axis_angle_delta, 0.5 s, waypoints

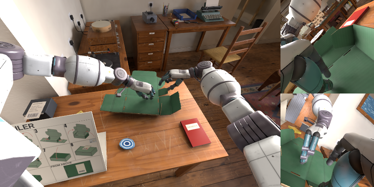R 774 172 858, -24 47 -85, -30 80 53, 32, tips 20 20 154, 22 91 155, 9 54 92. L 671 237 808, 29 -22 -93, -33 89 -31, 0, tips 20 -44 153, 24 -71 155, 8 -55 93. Base. Head 29 48. Camera 182 34 1440, 58 32 -75, 48 -88 0

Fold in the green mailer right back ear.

right position: -2.4 6.0 1.1; rotation: -0.62 0.70 0.35 6.0; gripper: 1.6; thumb: 0.0 1.6 -0.2; index: 0.0 0.1 0.0; middle: 0.0 0.1 0.0
left position: -0.2 -0.1 -1.6; rotation: -0.58 0.81 -0.11 1.6; gripper: 1.1; thumb: 0.9 1.2 0.3; index: -0.1 0.0 -0.1; middle: 0.0 0.0 0.0
base: 0.0 0.0 0.1
head: -0.2 -0.1
